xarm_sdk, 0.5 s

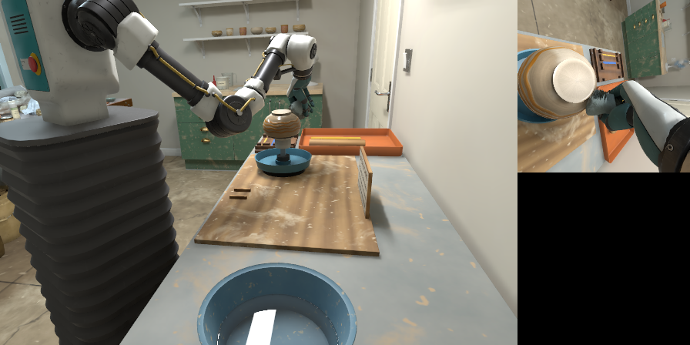R 553 -348 194, 24 -33 -91, 44 88 -20, 0, tips 16 46 121, 22 59 125, 4 56 125, -13 51 122, -28 54 109. Base. Camera -405 -890 412, 73 58 -36, 60 -80 -5
arm.set_servo_cartesian([553.0, -348.2, 193.8, -167.6, 20.8, 157.9])
arm.set_gripper_position(0)
arm.move_thumb(16.3, 45.9, 121.4)
arm.move_index(22.3, 58.5, 125.4)
arm.move_middle(4.3, 55.7, 124.9)
arm.move_ring(-12.7, 51.4, 121.9)
arm.move_little(-27.9, 53.7, 109.3)
base.move(0.0, 0.0, 0.0)

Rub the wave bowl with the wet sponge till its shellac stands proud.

arm.set_servo_cartesian([563.6, -310.3, 193.0, -167.7, 20.8, 170.2])
arm.move_thumb(18.2, 66.7, 110.8)
arm.move_index(20.2, 41.3, 118.4)
arm.move_middle(4.4, 48.0, 121.2)
base.move(-0.1, -0.2, 0.0)
